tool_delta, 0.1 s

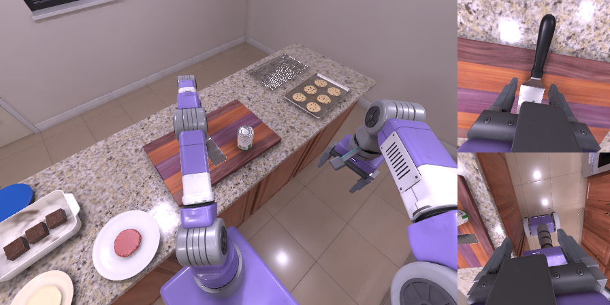R 311 495 266, 0 100 0, 64 0 -76, 94. L -184 722 702, -6 99 8, 82 0 57, 65. Camera 839, 0 82 57, 100 0 0

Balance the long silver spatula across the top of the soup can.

R500500500 L500501504500500500500
